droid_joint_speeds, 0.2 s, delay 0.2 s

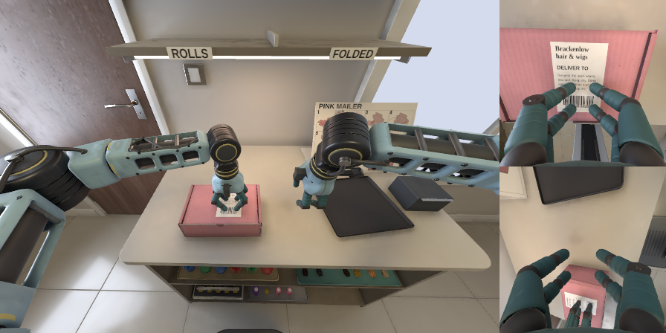R joints 111 52 -97 126 -91 85 74, 433 -151 169, 31 0 -95, -95 -1 -31, 36, tips 19 -26 131, 19 26 131, -19 26 131, -19 -26 131. L joints 95 28 -93 101 93 -88 164, 451 58 100, 3 0 -100, 2 -100 0, 18, tips 19 17 131, 19 -17 131, -19 -17 131, -19 17 131. Torso joints 617. Base. Head 0 41. Camera 138 -1 525, 75 0 -66, 0 -100 0

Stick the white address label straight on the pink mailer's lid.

[0.01, 0.00, 0.01, 0.01, 0.01, 0.01, 0.00, 0.67, 0.000, 0.000, 0.000, 0.000, 0.000, 0.000, 0.000, 0.000, 0.000, 0.000, 0.000, 0.000, 0.11, 0.13, 0.01, 0.08, 0.10, -0.04, -0.05, 0.84, 0.000, 0.000, 0.000, 0.000, 0.000, 0.000, 0.000, 0.000, 0.000, 0.000, 0.000, 0.000, -0.003, 0.000, 0.000, 0.00, 0.00, 0.00]
